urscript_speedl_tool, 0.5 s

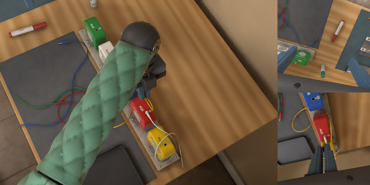R 60 808 318, 11 97 -22, 89 1 46, 6. L -284 704 581, 0 100 0, -56 0 83, 110. Camera 1004, 5 93 37, 100 -6 0

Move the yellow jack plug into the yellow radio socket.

speedl(in_tool([-0.209, 0.010, 0.081, 0.00, 0.01, -0.01]), a=5) # right
rq_move(255) # right
speedl(in_tool([0.001, -0.001, 0.000, 0.00, 0.00, 0.00]), a=5) # left
rq_move(0) # left
